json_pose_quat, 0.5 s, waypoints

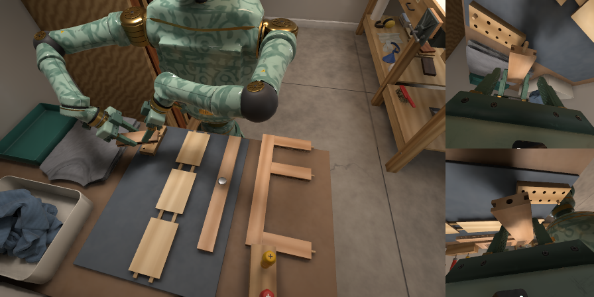R 354 -215 936, -20 52 -83, -94 -34 1, 50. L 338 -159 972, 20 -54 -82, 94 35 0, 78. Base. Camera 788 249 1569, -57 -17 -80, -24 97 -3
{"right": {"position": [0.354, -0.215, 0.936], "rotation": [0.164, -0.783, 0.549, 0.244], "gripper": 0.050}, "left": {"position": [0.338, -0.159, 0.972], "rotation": [0.249, 0.546, 0.781, -0.173], "gripper": 0.078}, "base": [0.000, 0.000, 0.000]}

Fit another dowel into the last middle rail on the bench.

{"right": {"position": [0.355, -0.215, 0.936], "gripper": 0.040}, "left": {"position": [0.343, -0.184, 0.937], "rotation": [0.250, 0.548, 0.778, -0.177]}}
